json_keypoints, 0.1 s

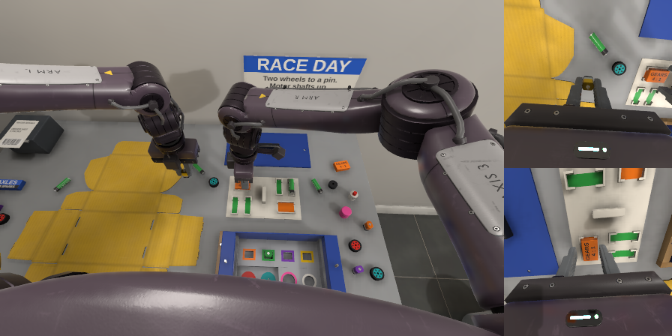R 467 72 45, 1 0 -100, -100 -9 -1, 38. L 448 243 83, 0 0 -100, 8 -100 0, 19. Base. Head 7 57. Camera 126 13 640, 54 6 -84, 12 -99 0
{"right": {"points": [466.3, 72.6, 164.5, 496.0, 75.1, 44.7, 437.9, 69.7, 44.4]}, "left": {"points": [448.2, 243.7, 203.3, 450.0, 224.1, 83.3, 446.8, 262.9, 83.3]}, "base": [0.0, 0.0, 0.000], "head": [0.121, 0.994]}

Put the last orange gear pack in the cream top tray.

{"right": {"points": [478.3, 38.4, 177.4, 511.1, 42.1, 57.4, 446.2, 34.1, 57.3]}, "left": {"points": [426.3, 196.7, 213.5, 427.0, 186.5, 93.5, 425.4, 206.5, 93.5]}}
